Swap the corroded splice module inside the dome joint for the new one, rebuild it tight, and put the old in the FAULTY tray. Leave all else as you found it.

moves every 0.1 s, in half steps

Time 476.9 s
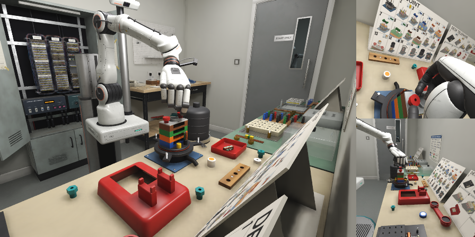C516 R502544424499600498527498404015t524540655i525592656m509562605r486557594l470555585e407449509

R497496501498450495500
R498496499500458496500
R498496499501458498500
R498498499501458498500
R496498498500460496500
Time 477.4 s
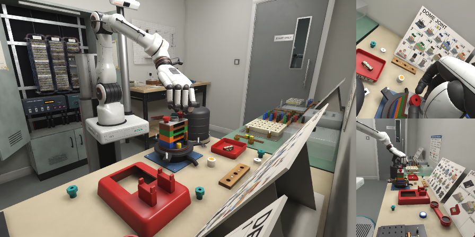C516 R502544425501600498560498420015t524540655i525592656m509562605r486557594l470555585e402448512

R496496498500462496500
R496496498501464498500
R499496497501464498500
R499498497501464498500
R498498499501464498500
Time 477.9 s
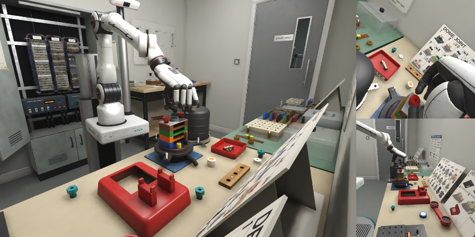C516 R502544424502600498586497449015t524540655i525592656m509562605r486557594l470555585e403448511

R498498499501460498500
R498498499501454498500
R500498500504450497500
R500498500504452497500
R498498499503450499500
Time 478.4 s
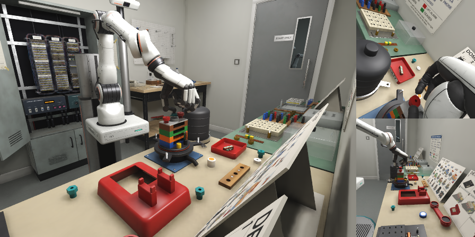C516 R502543424503600499600497491015t524540655i525592656m509562605r486557594l470555585e408449503

R498500499503436499500
R498500499503424499500
R499500497503416499500
R498502499503408499500
R498504499504408502500t501503500i500498500
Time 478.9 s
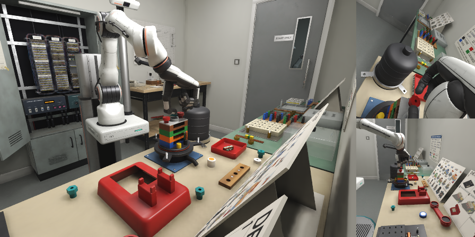C516 R502544424504600501578496563015t524540655i525592656m509562605r486557594l470555585e419455484

R498504499504442502500t500505500i500495500
Rt500505500
R496500503i500495500
Rt500502500i500500501
Rt500502500i500501500
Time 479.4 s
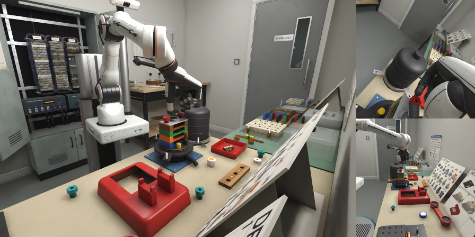C516 R502544424503600503567496575008t524546655i525588657m509562605r486557594l470555585e425459477

R497500501501508503500t501501498i501496498m500500499r500500499l500500499
R497500501501544503500m500500497r500501497l500500497
R496500503500580500500t501501499i501495499m500500496
R495498502498592499500t500502500r500501497l500501497
R495498502496590498500t500503500i500495499m500500498
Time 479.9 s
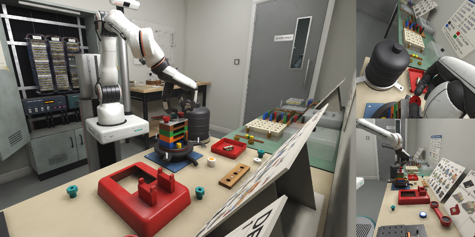C516 R502544424502600503594497535008t525545654i526587657m509562602r486558591l470556582e417453489

R495500502496582500500t500504499i500494498m500500498r500500498l501501498
R495500502496570500500m500500498r500500498
R496500500496558498500i501493497m500500498l501500498
R496500500496548498500t501505498m500500498r500501498
R496502500497548501500t501506498i502492496
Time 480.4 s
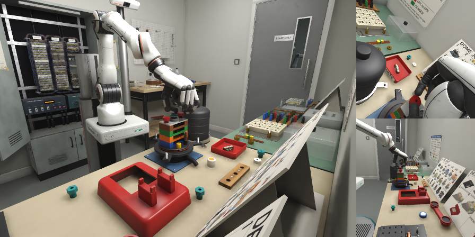C516 R502544424503600500595497469008t525546654i525587657m509562598r486558587l470557579e407449505

R495502502497546501500m500500498r499501498l500500499
R495502502497542501500t500507498i502491496
R495502502497538501500i501490496m500500498l500501499
R495502502499536502500t500508497i501489495r500500499
R495502502499536502500
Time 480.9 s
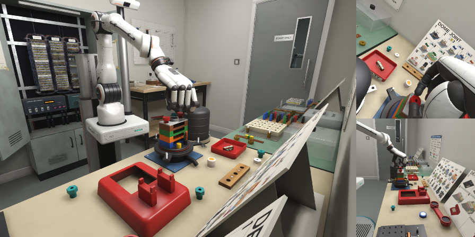C516 R502544424503600499579497439007t525546654i525588657m509562596r486559586l469557578e402448511

R495502502499536502500i502488494m500500499r500501498l501500499
R495502502497536501500t500509496i503487494m500500498
R495502502499538502500
R495502502499542502500t500510496i502486493r500500499l500500499
R495502502499544502500
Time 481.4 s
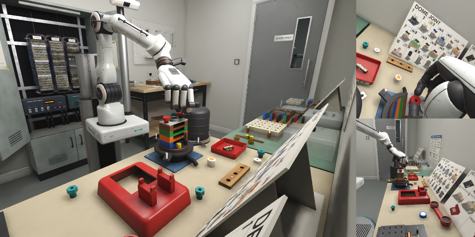C516 R502544424502600498549497413007t525546654i525588657m509562594r486559584l469558576e402448512

R495502502499544502500t500511495i502485492m500501499r500501498l500501498
R496502500499544502500
R496502500499554502500t500513495i503484492m500501498
R495502502499574502500
R495502502499588502500t500514494i503483491r500500499l501500499
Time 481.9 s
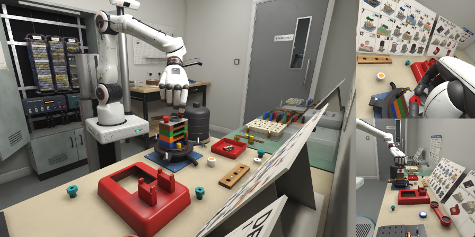C516 R502544424501600497495497400008t526546654i525587657m509563592r486560582l469559575e410449507

R496502500499594502500
R496502500498596504500t500515493i504482490m500500499r500501498
R496500500500598504500
R497500501501600503500t500517493i504482490m500500498l500501499
R497502501501598503500
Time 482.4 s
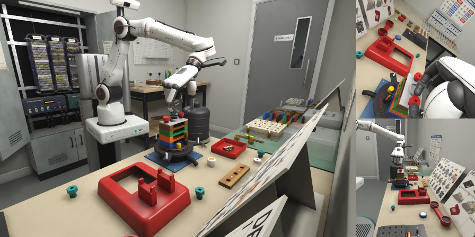C516 R502544425498600498418497443008t524545654i527586657m509563591r486561581l469559573e435457496

R498502499501596503500
R498502499502592501500
R497502501502562501500t503518492i502481489m500501499r499501499l500500499
R497502501502524501500t503515493i502484491
R497500501t501506498i500493497m500500499r500500499
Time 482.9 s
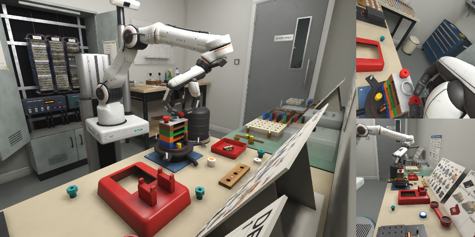C516 R502544425497600500400497494009t524545654i527587657m509564589r485561580l469560572e449468484

R497498501500500500500t500499500i501500500m500499501r501499501l500500501
Ri500501500
Rt500498500i500502500
Rt500497500i500503500l501500500
Rt500496500i500505500m500500501l501500500
Ri499504500m500499507r499499503l500500503
Ri498503500m500499508r499497509l501497507
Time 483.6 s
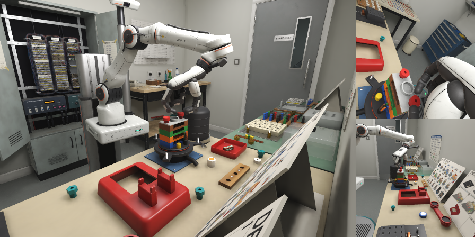C516 R502544425496600500400496494015t523541654i526592657m509562594r486560583l468559575e449468484

R497498501500498500500t501500500m499500509l500498504
R496496500500468500500m499500508r500500505l502496505
R496496500500432500500m500500506r500500503l501498504
R496494503501412498500m500499504r500500503
R496496503501404498500i499500499r500500503l500500503
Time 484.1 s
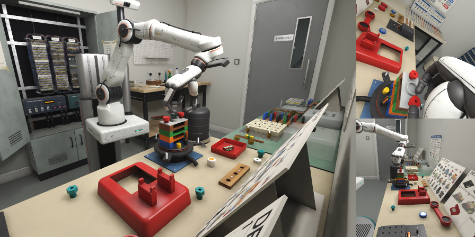C516 R502544424496600499417497445015t524541654i525593657m509562605r486558592l470555582e441461492

R495496502499402497500m500500501r500500502
R497496501499406497500i499500500r500499502l501500502
R497496501499406497500r500499501
R496496503499404497500
R495496502500408496500i500499500
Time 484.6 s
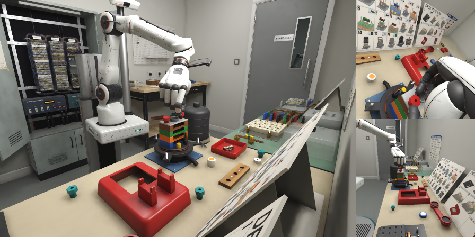C516 R502544424498600498491498400015t524541654i524593657m509562605r486557594l470555585e417450504

R496496500500408496500
R497496501498426495500
R497496501498448495500
R497496501500456496500
R496496498501458498500
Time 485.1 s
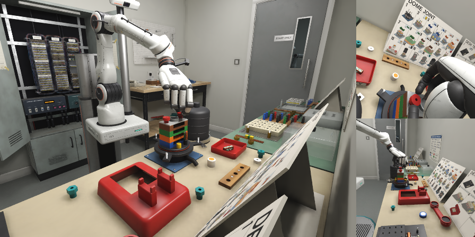C516 R502544425500600498547498412015t524541654i524593657m509562605r486557594l470555585e403448511

R496496498499458497500
R498498499500460496500
R498498499502462496500
R497496496501462498500
R497496496501464498500
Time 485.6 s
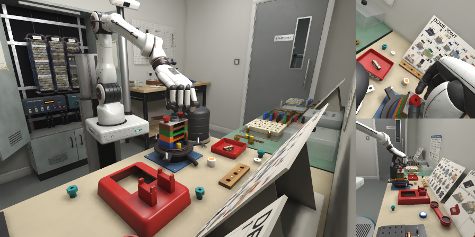C516 R502544424501600498576498435015t524541654i524593657m509562605r486557594l470555585e402448512

R498496499501464498500
R498498499501464498500
R498498499501462498500
R498498499501458498500
R498498499502452496500
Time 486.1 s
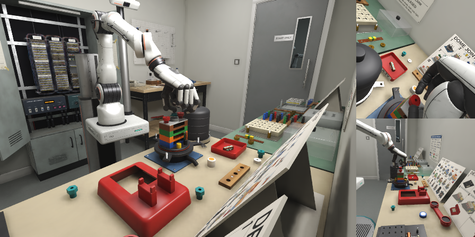C516 R502544424502600498595497467015t524541654i524593657m509562605r486557594l470555585e405448508

R500498500502450496500
R500498500503450499500
R498498499503444499500
R496500498503430499500
R498500499503420499500
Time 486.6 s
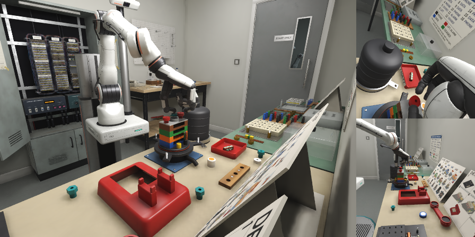C516 R502544424503600500597497525015t524541654i524593657m509562605r486557594l470555585e412451495

R498502499504412500500
R498502499504406502500
R499504497504420502500t500504500i500495500
R500504500504460502500
Ri501495500
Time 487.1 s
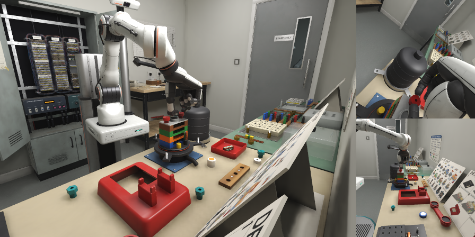C516 R502545424503600502565497576010t524544654i525589657m509562605r486557594l470555585e425459477

Rt500502501i501494500
R497500501502502501500t500502500i500500499
Rt500503500
R496500500500520500500t501502498i501495497m500500499r500500499l500501499
R497500501499558502500m500500497r500500497l500501498
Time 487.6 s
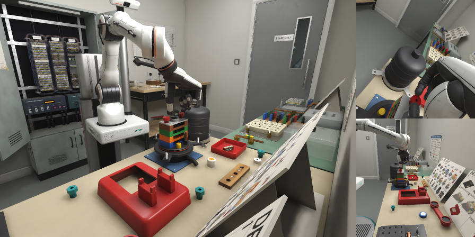C516 R502545424502600503573496568007t524546654i525588656m509562605r486557593l470555584e424459478

R496498503499586502500i501494499l500501497
R495498502498592499500m500500497r500501497
R495498502496586498500t500503499i500494498m500500497r500501497l500500498
R496500500496580498500m500500497l500500498
R496500500496568498500t500504499i501493497r500500498
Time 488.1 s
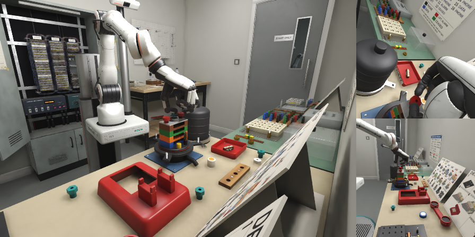C516 R502544424503600502600497502008t525545654i525587657m509562600r486558589l469556581e411450498

R496500500496556498500i501492497m500500498r500500498l501501498
R496500500497552501500t500505499r500501498
R495500502497548501500t500506498i501491496m500500498
R495500502497546501500r500501499l500500499
R495502502497542501500t500507498i502490496m500500498r500500499l500500499
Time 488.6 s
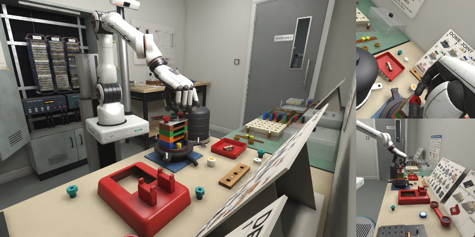C516 R502544424503600500588497452007t525546654i525587657m509562597r486559587l470557578e404448509

R496502500497538501500t500507497i502489495r500500498
R495502502497536501500t500508497l500500499
R495502502499536502500
R495502502499536502500t500509496i502487494m500501499r499501499l501501499
R495502502499538502500
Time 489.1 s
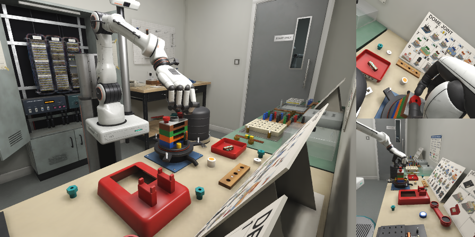C516 R502544424502600498566497425008t525546654i525588657m509563595r486559585l470558577e402448512

R495502502499540502500
R495502502499542502500t500510495i503485493m500500498r500501498l500500499
R493502501499542502500
R493502501499542502500t500512495i503484493m500500498l500500498
R495502502499546502500
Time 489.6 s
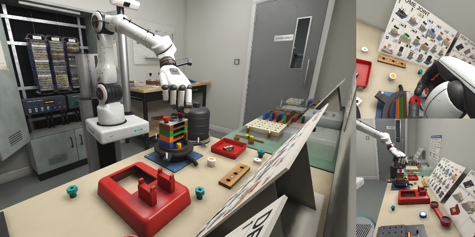C516 R502544424501600497536497407008t526546654i526587657m509563593r486560583l469558576e404448511

R495502502499560502500
R495502502499580502500t500514494i503483491m500500499r500500499
R495502502499592502500
R496502500499596502500t500515493i503482490m500501498r500501498l501501499
R496502500500596504500
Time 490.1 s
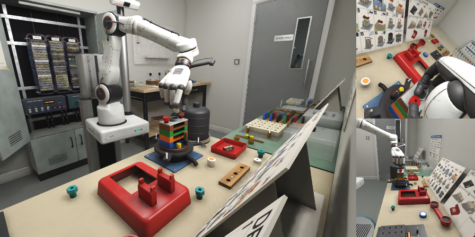C516 R502544424500600497464497407008t525545654i526587657m509563592r486560582l469558574e420451503

R497502501500596504500
R497502501501596503500t500518492i503482489m500500499r499501498l500500499
R497500501502596501500
R497500501501596503500
R497500501501588503500
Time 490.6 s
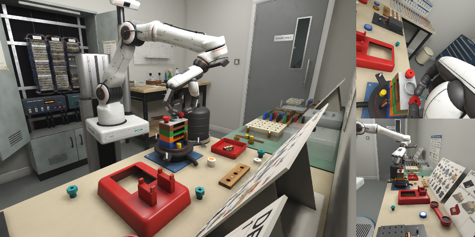C516 R502545424496600499402496479008t525545654i525586657m509564590r485561580l469559573e445464489

R497502501502554501500
Rt501513494i503485492m500500499
R497500501t501505499i501495498
R497498501t500499500i500501500m500500501
R497498501t500498500m500500501
Rt500497500i499503500
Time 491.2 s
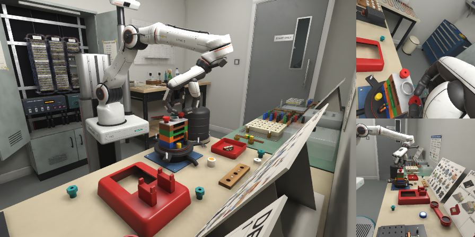C516 R502544424496600500400496493009t525545654i525587657m509564590r485561580l469559573e449468484

Rt500497500i499503500
Rt500496500i499505500m500500501r500499501l500499501
Rt500498500m500499507r501497504l500499502
Rm500500508r500499504l501497508
R497498501500494500500i500501499m500500509r500498509l501499506
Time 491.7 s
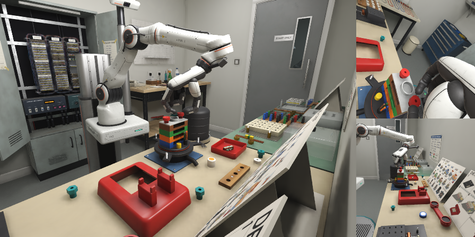C516 R502545425496600500400496493016t525540654i524592657m509563596r486559583l469557576e449468484

R497496501500462500500m499499507l501499503
R496496500500426500500m499499506r500500505l501500502
R495494502499408497500m500499504r500500503l501500502
R496494503499402497500r500500503
R496496503499404497500i500499500l500500502
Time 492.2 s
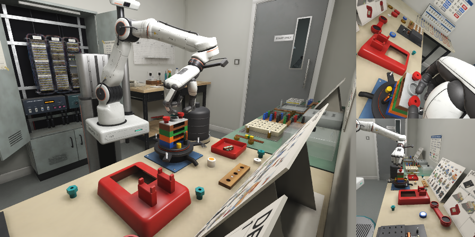C516 R502544424496600499425497434016t525540654i524593656m509562605r486558592l469556581e435457496

R497496501499406497500r500499502l500500502
R497496501499406497500
R495496502500406496500l501500502
R495498502500404496500l501499501
R496496500500418496500l501499501
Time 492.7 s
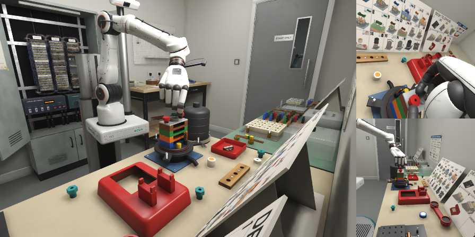C516 R502544424499600498504498400015t525540654i524593656m509562605r486557594l470556584e411449507

R497494501500436496500
R498496499500448496500
R498496499500454496500
R496498498499454497500
R496496498499456497500
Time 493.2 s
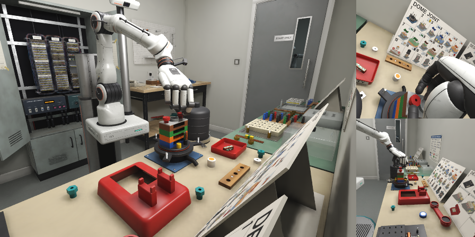C516 R502544425500600498553498415015t525541654i524593656m509562605r486557594l470555584e402448512

R496498498499460497500
R496496498500464496500
R498496499502464496500
R498496499501464498500
R498498499501464498500
